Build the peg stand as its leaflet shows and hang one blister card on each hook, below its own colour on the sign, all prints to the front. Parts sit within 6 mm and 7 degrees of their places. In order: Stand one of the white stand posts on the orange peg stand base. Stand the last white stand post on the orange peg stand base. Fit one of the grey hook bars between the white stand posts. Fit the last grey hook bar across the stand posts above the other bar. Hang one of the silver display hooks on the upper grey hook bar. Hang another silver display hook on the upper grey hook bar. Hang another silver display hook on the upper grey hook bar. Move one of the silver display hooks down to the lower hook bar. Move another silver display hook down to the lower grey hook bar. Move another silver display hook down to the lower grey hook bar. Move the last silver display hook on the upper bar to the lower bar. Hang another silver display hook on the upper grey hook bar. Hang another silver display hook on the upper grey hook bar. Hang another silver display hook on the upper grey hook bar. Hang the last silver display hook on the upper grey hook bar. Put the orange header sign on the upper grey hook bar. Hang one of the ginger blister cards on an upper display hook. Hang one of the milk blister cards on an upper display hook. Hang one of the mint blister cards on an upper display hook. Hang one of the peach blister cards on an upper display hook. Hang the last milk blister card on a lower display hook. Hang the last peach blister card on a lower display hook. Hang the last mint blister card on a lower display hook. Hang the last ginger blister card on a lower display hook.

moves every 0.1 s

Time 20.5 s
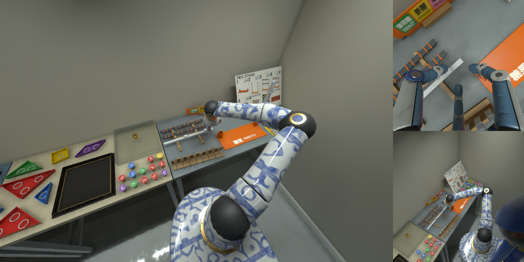C548 R519661409509589544562529427048t500468647i528516647m472516646e575582330 E478548

R454508496484510506500e467510534
R455508495484510506500e467512531
R457508494484509505500e468513528
R459508493485509505500e469515525
R464508492486508505500
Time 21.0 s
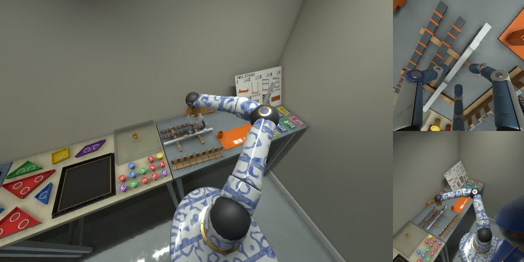C548 R495666405505599515546511412048t500468647i528516647m472516646e557588346 E478548

R470507492487507505500
R478505493489506504500
R485503495492504502500
R492502497496502501500
hold
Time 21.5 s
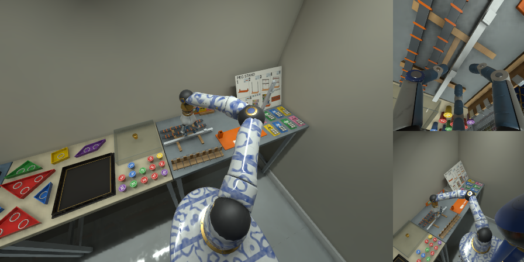C548 R486668402501600500538499408048t500468647i528516647m472516646e548593352 E478548

hold
hold
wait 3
R502515500
R503529500499500500500
R502527500
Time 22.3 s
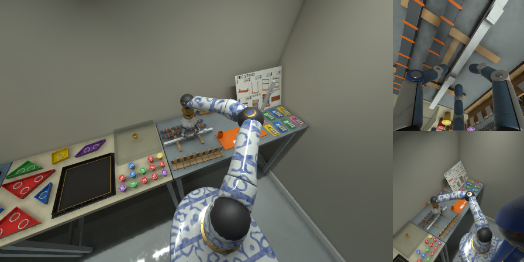C548 R487676401501600499538498408048t500468647i528516647m472516646e549596352 E478548

R501518499
R500513499
R501511500e503509501
R501507500
hold
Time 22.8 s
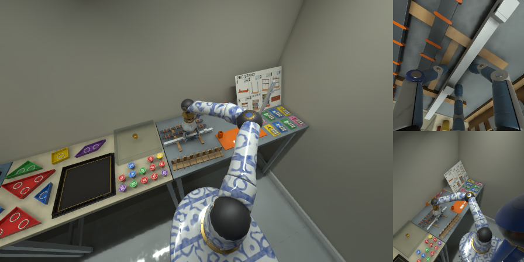C548 R487682401501600499538499408048t500468647i528516647m472516646e549600353 E478548

hold
Rt500503500i497498500m502499500
Rt500509500i492496500m507496500
Rt500513500i489494500m510494501
Rt500513499i489494499m510494500
Rt500512500i489493500m511494500
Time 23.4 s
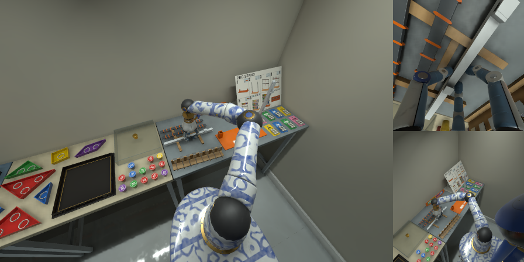C548 R487682401501600499538499408027t500480647i519511647m481511647e549600353 E478548

Rt500502499i497498498m502498498
Rt500507496i492494495m508495495
R500500500t500513492i485489489m514490490
Rt500517490i483488488m516489489
Ri488489491m511490492
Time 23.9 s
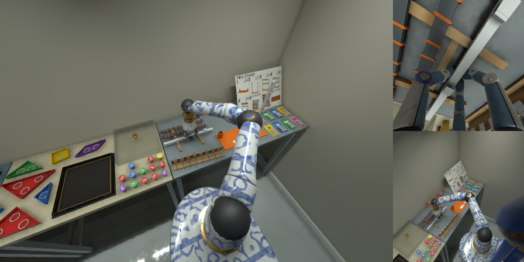C548 R487682401501600499538499408011t500482646i508508642m492508642e549600353 E478548

Rt500518492i488489492m511490493
hold
hold
hold
hold
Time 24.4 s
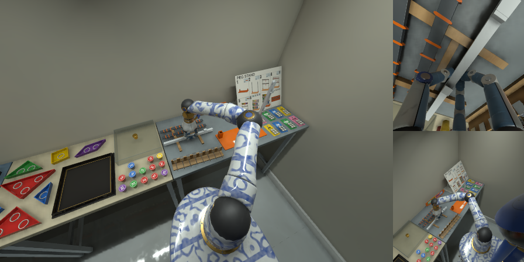C548 R487682401501600499538499408010t500482647i506508642m493508642e549600353 E478548

R500492500
R500483500
R500478500
R500475500501499500500
R504471499506494501500
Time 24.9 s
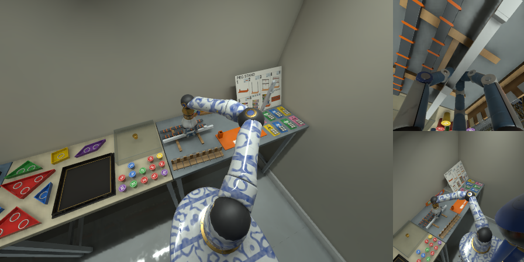C548 R487673401501600500539499408010t500482647i506508642m493508642e550596352 E478548

R509466497510490501500
R515465497512487501500e526479480
R520466498512486500500e528481477
R525468498512485499500e529481474
R528469497512485498500e530484472
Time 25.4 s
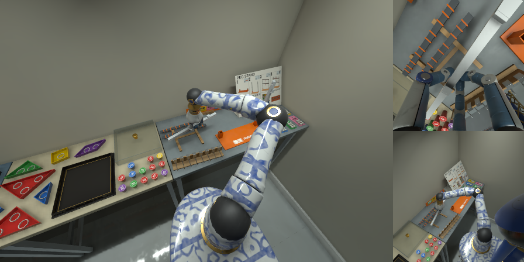C548 R496655401498598521559518422010t500482647i506508642m493508642e563584341 E478548

R529470498513486497500t500518490i491489493m510490493
R530473498512486497500
R530475497512486497500
R530477497513486497500
R528480497513486497500
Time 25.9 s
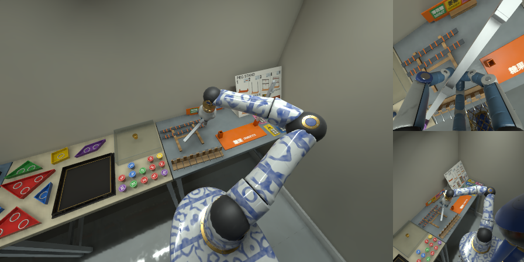C548 R512641400494590543578531446010t500482647i506508642m493508642e579578323 E478548

R526482497513487497500e527507467
R524485498514487497500
R522487498515487497500
R519488497515488497500
R517489496515489497500
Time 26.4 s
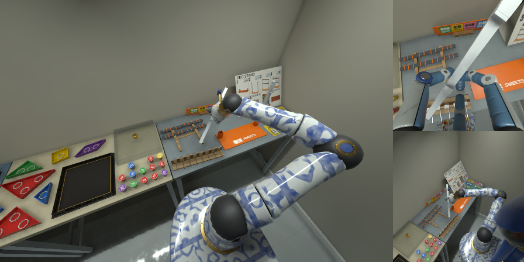C548 R524632400486576563590536476010t500482647i506508642m493508642e592583305 E478548

R515491496515489497500i491488492m509489492
R514493497515489497500
R512494497516489497500e517527472
R511495496516490498500e515531473
R509496496516490498500
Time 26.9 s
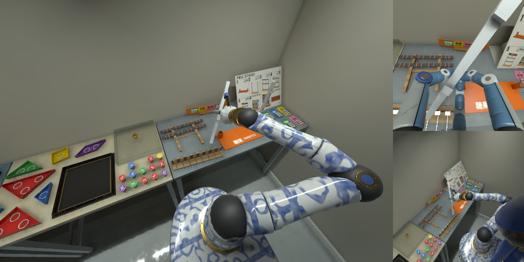C548 R531627398476556579594534505009t500482647i506508642m493508642e601595289 E478548

R507497497517490497500
R505498497517490497500
R504498496517491497500
R503499496517491497500
R502500497517491497500
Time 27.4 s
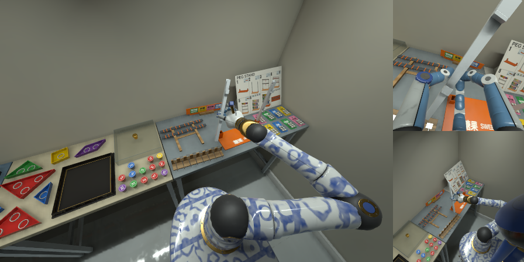C548 R533625397464531588593522530009t500482647i506508642m493508642e605612277 E478548

R501500497517491497500
R500500496517492497500i492488493m509489493
R499501496516493497500
R499501497515493498500
R499501499512495498500
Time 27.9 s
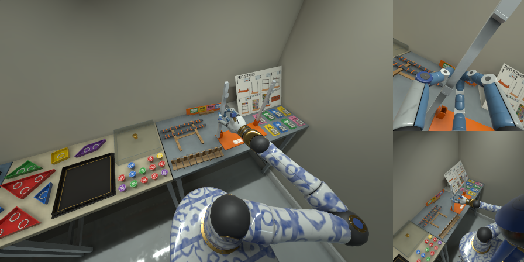C548 R533625395452507588588504547009t500482647i506508642m493508642e604627271 E478548

R500501499508497499500
R499501499504498499500
hold
hold
hold
hold
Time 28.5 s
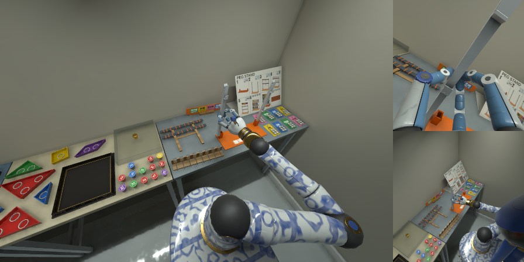C548 R532625395450501586586499550009t500482647i506508642m493508642e604630270 E478548

hold
hold
R506499510501499501500
R512500519i493487493m508489493
R514502522501498500500
R513503520
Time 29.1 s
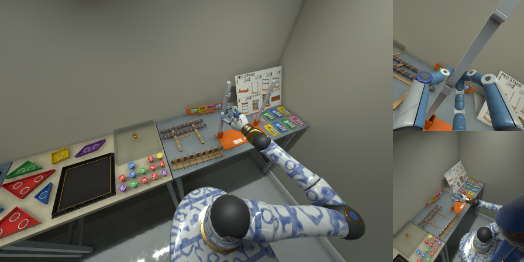C548 R537626402448500585585499552009t500482647i506508642m493508642e604625274 E478548

R509509513
R504517505500500500500
R500521500
R500524500
R500525500
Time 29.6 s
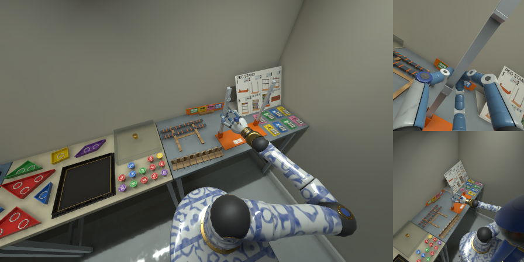C548 R538636404447499585585499553009t500482647i506507642m493507642e604630277 E478548

R500522500t500518491i490490493m510491493
R500513500
R500504500
hold
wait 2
Rt500509496i495495497m505495497
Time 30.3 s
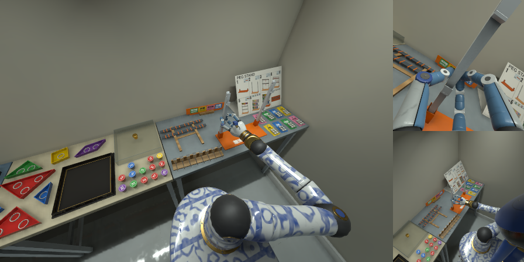C548 R538641404447500585585499553009t500482647i506508642m493508642e603634277 E478548

Rt500500499i499500500m501500500
Rt500499500i501500500m499500500
Rt500499500i502501500m499501500
Rt500499500m498501500
Rt500498500i503501500m498501500
Rt500492499i513505502m489504502
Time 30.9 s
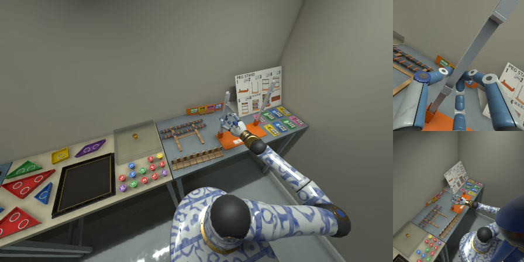C548 R538641404447500585585499553015t500478647i507509643m491509643e603634277 E478548

Rt500492499i515505503m487505503
Rt500495500i513504503m488504503
Ri508502502m492502502
hold
hold
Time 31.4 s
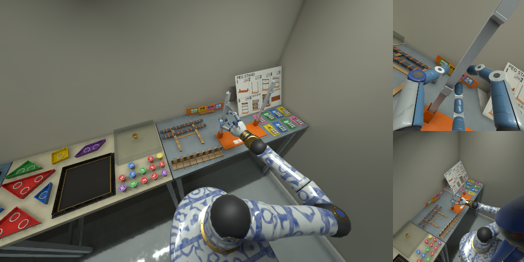C548 R538641404447500585585499553039t500471647i523514646m477514646e603634277 E478548

hold
Ri501500500m499501500
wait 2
R510501483499500500500
R520501469497501500500t500498499i503501500m498501500
R520501469492503501500t500495499i505503500m495502500
R513502480486505502500
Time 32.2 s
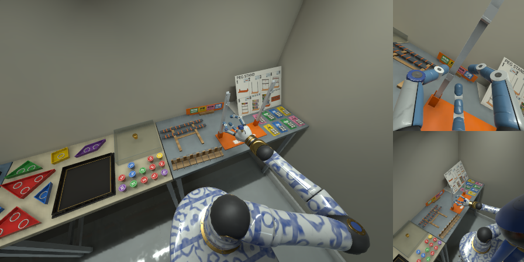C548 R544641395450504586586502550045t500469646i527515646m474515646e604626266 E478548

R507504488483507503500
R504504490482507503500
R502504491482507502500
R499504493482507501500e498465502
R497505494482507501500
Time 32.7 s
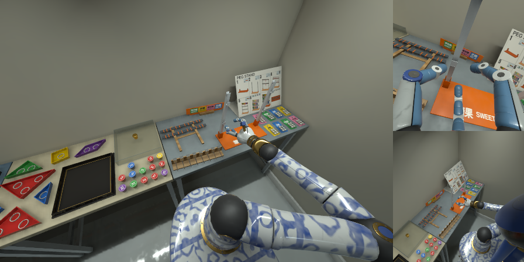C548 R547645389460530587591521535052t500466646i530517646m470517646e603608262 E478548

R494505494482507501500
R492505494483508501500
R489506495483508501500
R486506496483508500500
R483506497482508500500
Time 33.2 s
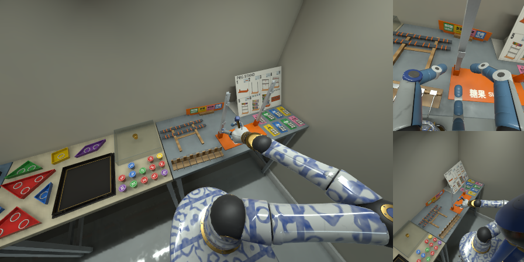C548 R542649386471556578594531514052t500466646i530517646m470517646e601594270 E478548

R481507498482508500500
R477508500483509499500e490477540
R473509502484509499500
R470509503484510499500
R467509504484510499500
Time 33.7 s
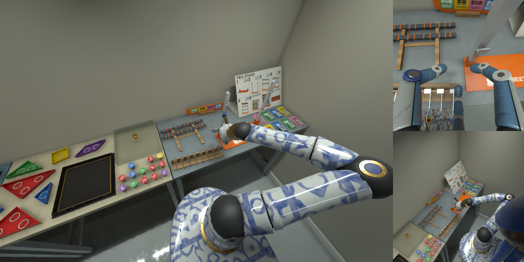C548 R531653386481576563594531491052t500466646i530517646m470517646e595581292 E478548

R465510506484511499500
R462510509485512499500e467489559
R460509511486512499500e464494558
R459510512486513499500e460499556
R459510514487514499500e457503553
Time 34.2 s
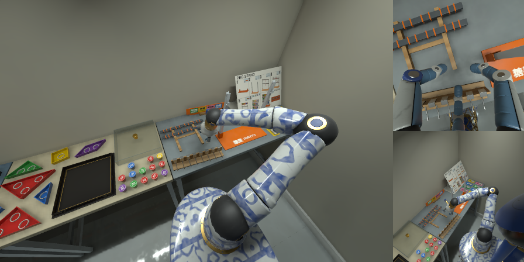C548 R510660390495592539589522460052t500466646i530517646m470517646e577576323 E478548

R460509517489514499500e456508548
R462508518490515500500
R464508520490515501500
R467507521491516501500
R471507521492517501500
